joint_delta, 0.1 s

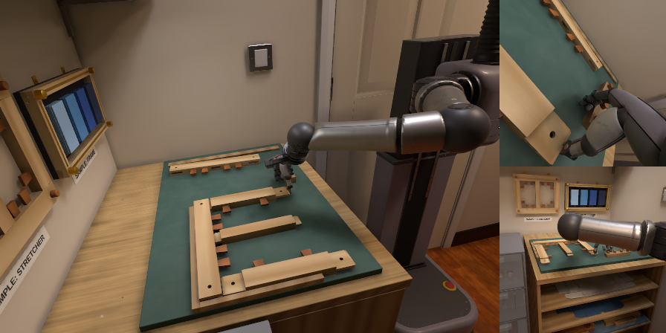R joints 94 28 -84 102 57 -59 58, 46 -566 26, 1 0 -100, -100 -5 -1, 64, tips 12 1 104, 20 77 105, 5 79 104, -9 33 55. Torso joints 717. Base. Camera 704 -764 449, -87 14 -46, 19 98 -8

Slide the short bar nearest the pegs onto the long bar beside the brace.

R507529525471522498507485t520503499i499498501m501492503r501500500 T498 B500500500
